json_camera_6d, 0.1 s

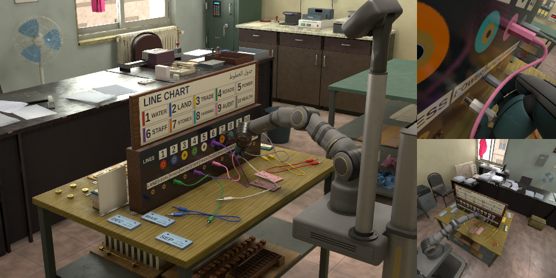R 121 84 2471, -35 80 48, 49 -28 83, 1, tips 16 30 90, 15 50 92, 5 37 53. Base. Camera 942, -1 -95 -32
{"arm": {"position": [0.121, 0.084, 2.471], "rotation": [-0.800, -0.523, 0.292, 0.486, -0.280, 0.828], "gripper": 0.001, "thumb": [0.016, 0.030, 0.090], "index": [0.015, 0.050, 0.092], "middle": [0.005, 0.037, 0.053]}, "base": [0.000, 0.000, 0.000]}

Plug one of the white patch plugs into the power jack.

{"arm": {"position": [0.108, 0.081, 2.477], "rotation": [-0.797, -0.530, 0.289, 0.486, -0.280, 0.828], "gripper": 0.000, "thumb": [0.019, 0.055, 0.071], "index": [0.022, 0.022, 0.069], "middle": [0.005, 0.037, 0.053]}, "base": [0.000, 0.000, 0.000]}
